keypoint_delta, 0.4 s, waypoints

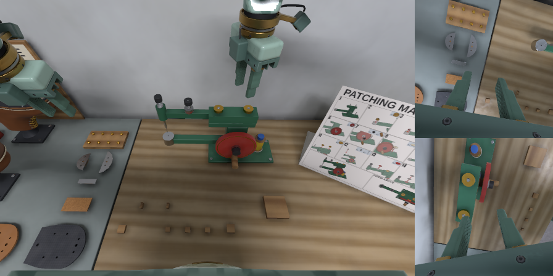R 90 261 360, -1 100 0, 40 1 -92, 40. L -336 283 299, 1 98 21, 100 0 0, 37. Base. Head 0 52. Camera 605, 0 79 61, 100 0 0

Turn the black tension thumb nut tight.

R516499496501501498501500498 L500500500500500500500500500 B500500500
